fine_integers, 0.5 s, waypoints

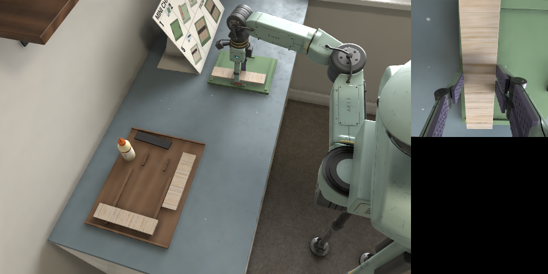R 614 -460 59, 2 1 -100, 4 -100 -1, 47. Base. Camera 383 414 1031, 23 -49 -84, -95 -30 -8
61437,-45989,5876,-31264,-579,-269,4737,0,0,0

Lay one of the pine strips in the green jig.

61269,-47019,5276,-31244,-173,-422,4297,-17,14,0
